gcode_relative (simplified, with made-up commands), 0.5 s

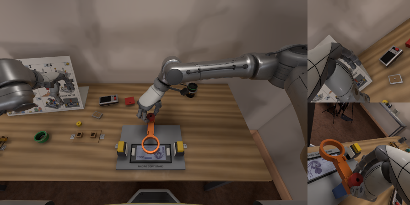R 463 15 159, 0 -2 -100, -54 84 -1, 27, tips 15 28 134, 26 71 135, 6 70 135, -11 44 64. L 542 391 213, 0 0 -100, -100 1 0, 73, tips 11 -7 134, 25 -96 136, 7 -95 135, -11 -43 71. Base. Head 0 52. Camera 131 2 678, 62 0 -79, 0 -100 0

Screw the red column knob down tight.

T1 G91 G1 X-0.8 Y0.6 Z-0.3 A-0.2 B0.0 C-54.5 S11.9
T1 M100 (ring) -1.0 1.2 -2.1
T2 G91 G1 X0.0 Y0.0 Z0.0 A0.0 B0.0 C0.0 S72.8
